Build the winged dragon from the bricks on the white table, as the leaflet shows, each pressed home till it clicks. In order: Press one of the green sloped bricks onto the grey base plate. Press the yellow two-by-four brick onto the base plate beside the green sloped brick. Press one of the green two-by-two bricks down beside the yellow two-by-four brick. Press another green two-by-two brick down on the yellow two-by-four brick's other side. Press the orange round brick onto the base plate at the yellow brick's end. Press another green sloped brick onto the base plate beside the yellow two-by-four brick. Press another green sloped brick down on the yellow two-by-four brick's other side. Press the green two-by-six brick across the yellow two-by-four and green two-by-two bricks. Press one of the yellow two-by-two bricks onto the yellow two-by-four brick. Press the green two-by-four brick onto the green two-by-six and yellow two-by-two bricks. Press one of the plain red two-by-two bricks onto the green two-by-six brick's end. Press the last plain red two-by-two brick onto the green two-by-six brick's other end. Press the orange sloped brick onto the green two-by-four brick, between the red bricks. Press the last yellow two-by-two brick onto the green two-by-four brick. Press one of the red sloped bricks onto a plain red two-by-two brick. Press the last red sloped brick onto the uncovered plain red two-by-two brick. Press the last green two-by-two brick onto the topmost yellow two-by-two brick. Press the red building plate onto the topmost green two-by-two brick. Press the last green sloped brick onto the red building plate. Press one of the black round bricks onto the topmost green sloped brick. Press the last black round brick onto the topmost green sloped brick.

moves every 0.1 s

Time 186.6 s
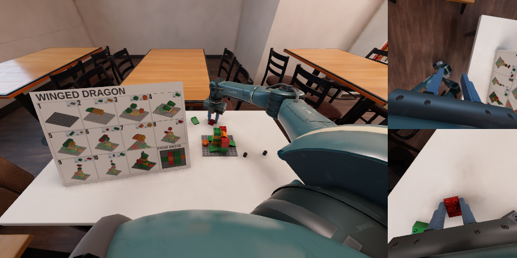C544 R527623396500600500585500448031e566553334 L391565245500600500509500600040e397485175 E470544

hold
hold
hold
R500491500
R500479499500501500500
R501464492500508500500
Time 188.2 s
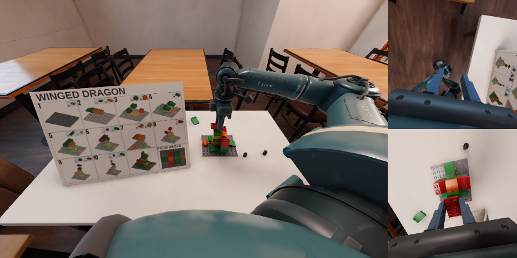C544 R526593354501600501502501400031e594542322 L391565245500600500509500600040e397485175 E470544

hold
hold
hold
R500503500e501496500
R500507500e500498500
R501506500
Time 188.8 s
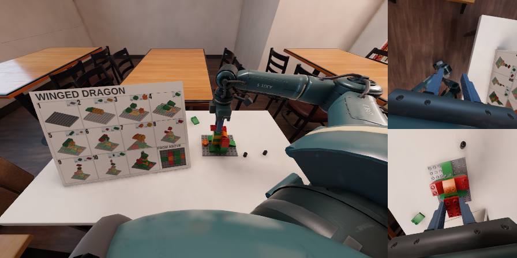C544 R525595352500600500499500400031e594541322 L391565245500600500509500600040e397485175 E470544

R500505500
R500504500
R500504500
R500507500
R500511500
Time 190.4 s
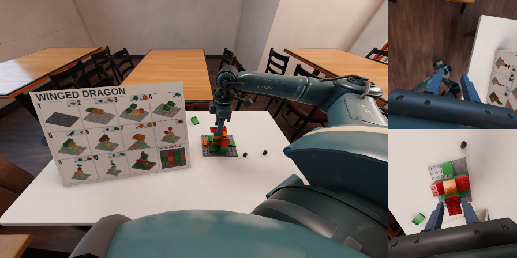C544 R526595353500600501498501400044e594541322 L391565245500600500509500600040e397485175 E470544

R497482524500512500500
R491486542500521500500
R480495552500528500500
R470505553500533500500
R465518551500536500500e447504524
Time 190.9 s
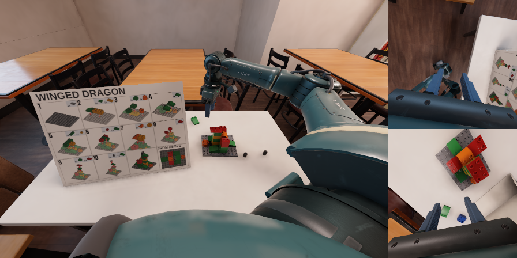C544 R516592376500600499453499412053e579542331 L391565245500600500509500600040e397485175 E470544

R465528547500536500500
R468537543501534500500
R473543536501531499500
R481540526501524499500
R488531516501515500500
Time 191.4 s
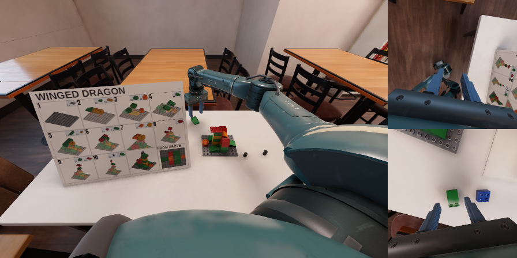C544 R502609394501600498415500447053e550548337 L391565245500600500509500600040e397485174 E470544

R495518508501507500500
R498507503
hold
R500500500501500500500
hold
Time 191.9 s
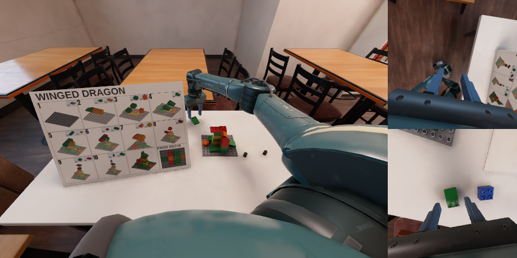C544 R501613396501600499412501452053e546550337 L391565245500600500509500600040e397485175 E470544

hold
R500512501
R500523501
R500522500
R500512500
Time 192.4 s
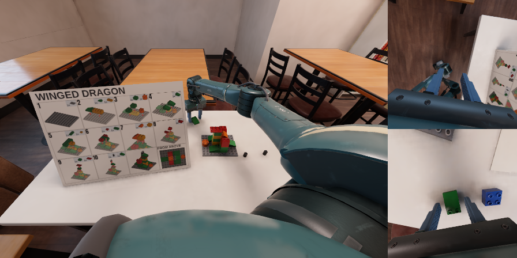C544 R501621396501600499412501452053e544553337 L391565245500600500509500600040e397485175 E470544

hold
hold
R500500500500500500460
R500500500500500500460
R500500500500500500460
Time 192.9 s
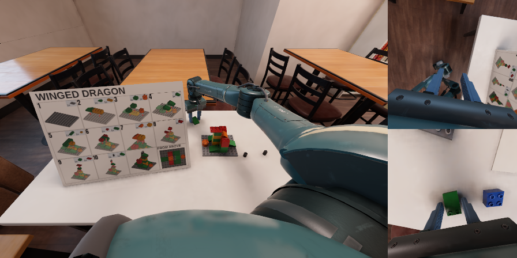C544 R501622396501600500412501452036e544554337 L391565245500600500509500600040e397485175 E470544

R500500500500500500460
hold
hold
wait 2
R500491500
R500480500500502500500
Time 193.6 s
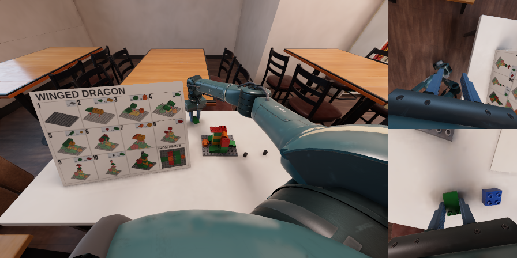C544 R501620396501600500412501452030e545553337 L391565245500600500509500600040e397485175 E470544

R501464498500514500500
R503452495500527500500
R506449488500538500500
R510454480499544500500
R514463473499546500500
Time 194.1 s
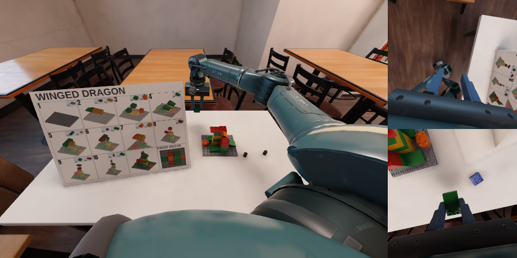C544 R504595390501600500401501512030e556544338 L391565245500600500509500600040e397485175 E470544

R517472467499547500500
R520482462499547500500
R521489459499547500500
R522494457499547500500
R523498456499547500500
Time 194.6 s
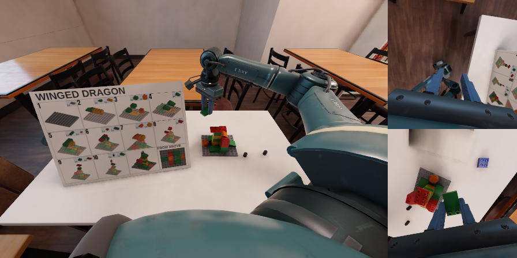C544 R515587369501600501446500584030e577542332 L391565245500600500509500600040e397485175 E470544

R524502454499546500500
R523506454499542501500
R516509467498530501500
R508511483498517500500
R503508494499508500500
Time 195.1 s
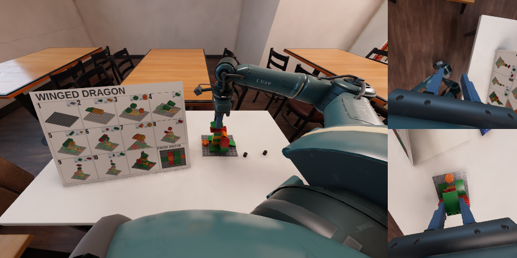C544 R524591353500600500500500600030e592542323 L391565245500600500509500600040e397485175 E470544

R501503498
hold
hold
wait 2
R499504500
R499507500
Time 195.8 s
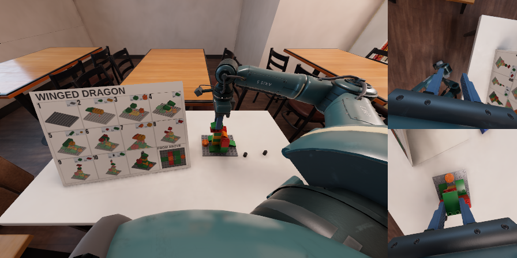C544 R524591352500600500501500600030e593542323 L391565245500600500509500600040e397485175 E470544

R500507500
R500505500
R500503500
R500503500
R500506500
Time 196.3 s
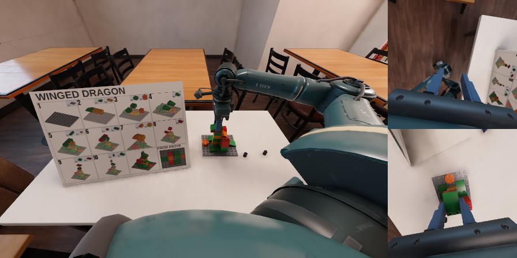C544 R524594353500600500501500600030e593543323 L391565245500600500509500600040e397485175 E470544

R500509500
R500512500
R500514500
hold
R500512500
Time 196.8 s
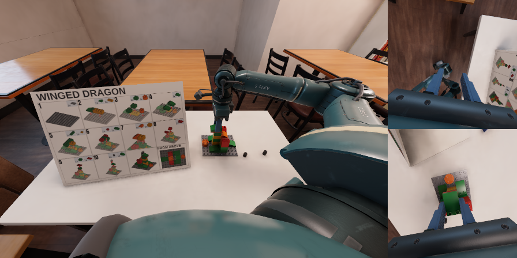C543 R524595353500600501501499600030e593543323 L391565245500600500509500600040e397485175 E470544

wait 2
R500506500
R500501500500500500510
R500500500500500500503
R500500500500500500505
R500498500
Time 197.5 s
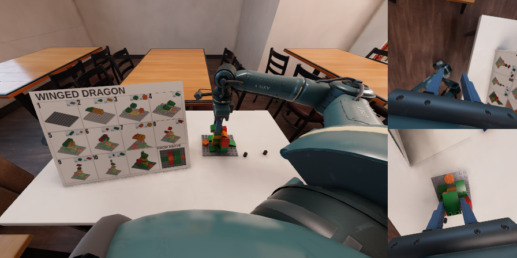C544 R524594352500600500501500600034e593543323 L391565245500600500509500600040e397485175 E470544

R500496500
R500488500
R503480499500499500500e504492498
R519475496500494500500e515489489
R538475492500488500497e529488476
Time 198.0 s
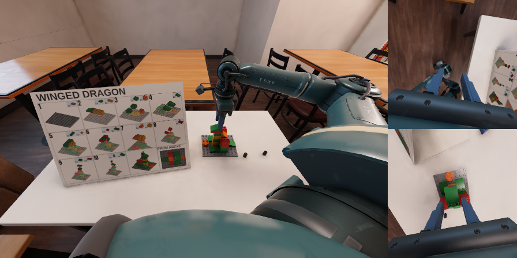C544 R527587352500600500497500600040e596541321 L391566245500600500509500600040e397485175 E470544

R553478490500483500500
R558482489499482499500
R544488490499486499500
R526493493500492500500
R511498497
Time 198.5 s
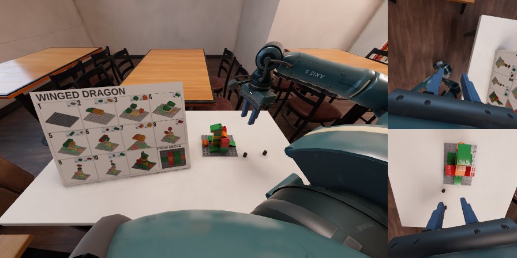C544 R550579347500600500472500596037e611536303 L391565245500600500509500600040e397485175 E470544

R503500499
hold
hold
hold
R500500501500499499500
R500500503500498499500
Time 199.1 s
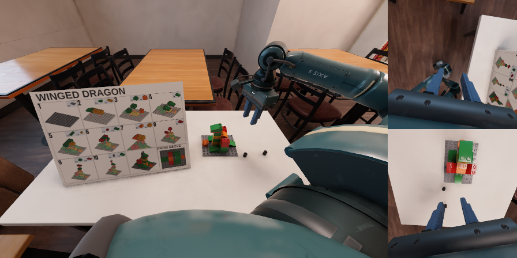C544 R552579346501600500470500596037e612536303 L391565245500600500509500600040e397485175 E470544

R499500505501498499500
R499500507501497499500
R498500509501496499500
R498501510501495499500
R498502510501495499500e495504507
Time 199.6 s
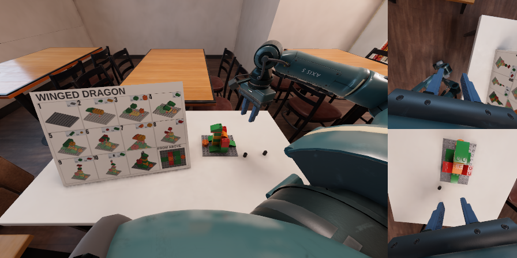C544 R551579351503600502463499593037e610536306 L391565245500600500509500600040e397485175 E470544

R498503511501495499500e494508508 Le500502499
R497504511501495499500e494511508 Le499501500
R498507511501495500500e494512505
R499508511500495500500e495513504
R501508510500496500500e495514504
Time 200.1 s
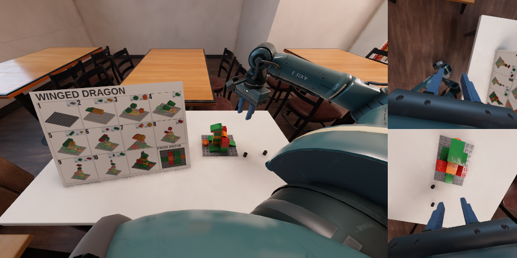C544 R550582357503600502455499589037e607542310 L391565245500600500509500600040e397486174 E470544

R502510508499497501500e497512502
R504510507499497501500e498514500
R505509506499498501500e499513499
R506510504499499501500e499513498
R506509504e500512497
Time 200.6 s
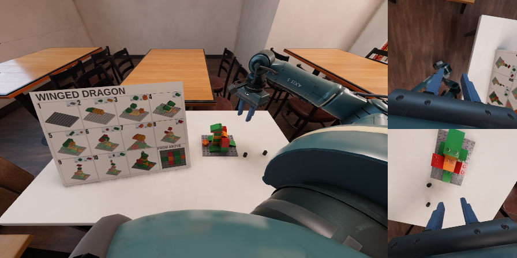C544 R553587360501600501451500587037e606549310 L391565245500600500509500600040e396486174 E470544

R506508503499500500500e501508497
R506506502499500500500e500507498
R504504501e500506498
R502503500
hold
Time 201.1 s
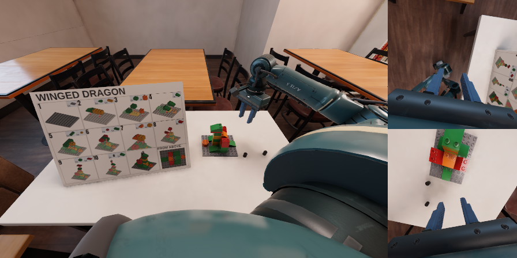C544 R555590361501600500451501587037e606552308 L391565245500600500509500600040e396486175 E470544

hold
R500501499
R501508490e511478492
R502516481e518455486
R502520476e515440485 Le500500500
R502524473500499501500e507437487
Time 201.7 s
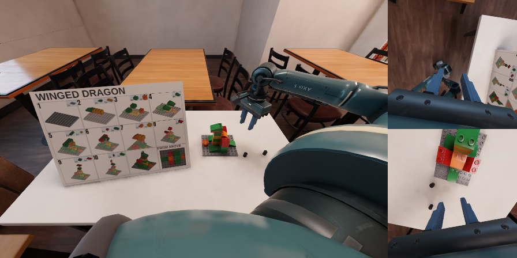C544 R556596354501600500452500588037e611536304 L391565245500600500509500600040e396486175 E470544

R502532464
R504538459
R503534467499500501500
R501525481
R500514492
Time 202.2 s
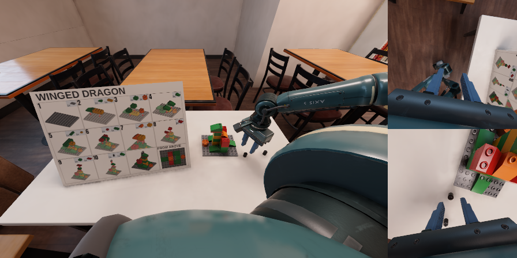C544 R557613338500600500450500587037e611521301 L391565245500600500509500600040e396486175 E470544

R500505497
hold
hold
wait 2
R500512501
R500523501
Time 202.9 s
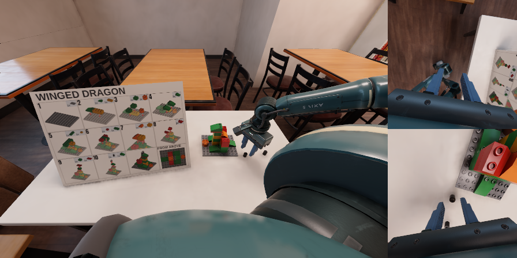C544 R557616337500600500450500587037e611523302 L391565245500600500509500600040e397486175 E470544

R500522500
R500512500
R500504500
R500501500
hold
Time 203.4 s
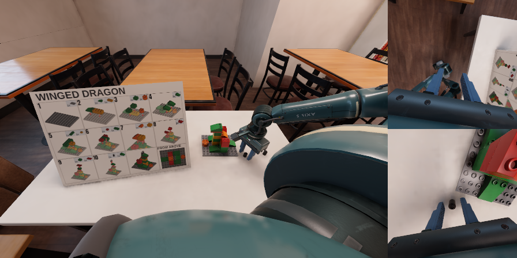C544 R557622337500600500450500587037e611529302 L391565245500600500509500600040e396486174 E470544

R500500500500500500463
hold
hold
hold
hold
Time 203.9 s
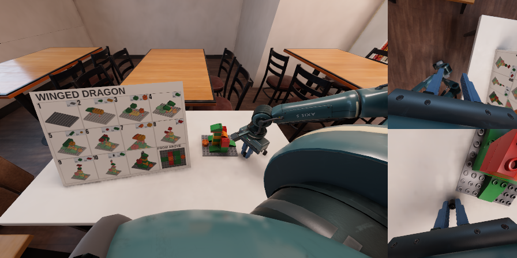C544 R557622337500600500450500587014e611529303 L391565245500600500509500600040e396486175 E470544

hold
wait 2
R500491500
R500479500500499500500
R498461501500491500500
R497448502500482500500
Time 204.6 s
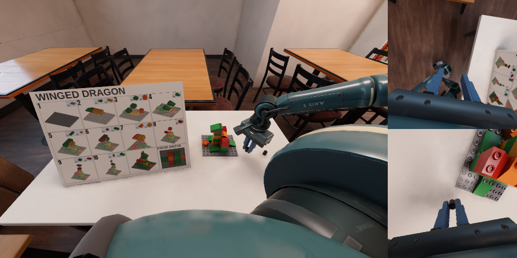C544 R556609338500600500443500582014e611521301 L391565245500600500509500600040e396486174 E470544

R493442504500473500500
R487443507499469500500
R481453511499470500500
R478466513500474500500e495514516
R478480514500479500500e487500520
